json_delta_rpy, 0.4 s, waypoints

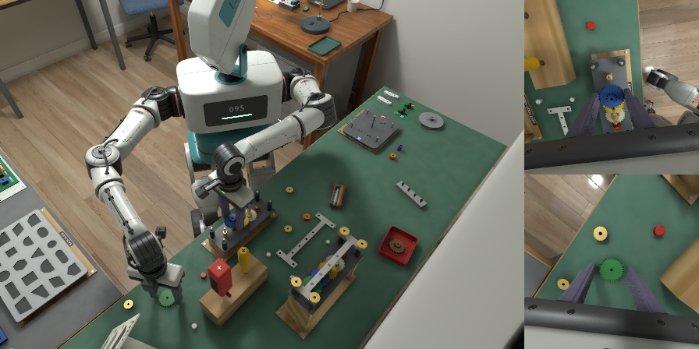R 603 -298 24, 0 0 -100, 46 89 0, 64. L 454 -78 108, 0 0 -100, -84 -55 0, 49. Base. Camera 1070 -160 1029, -63 17 -76, 24 97 2

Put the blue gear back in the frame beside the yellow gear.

{"right": {"position": {"x": 0.0, "y": 0.5, "z": -10.2}, "rotation": {"roll": 0.0, "pitch": 0.0, "yaw": 0.1}}, "left": {"position": {"x": 0.1, "y": -0.1, "z": -20.6}, "rotation": {"roll": -0.3, "pitch": -0.2, "yaw": -0.9}, "grip": 0.31}}
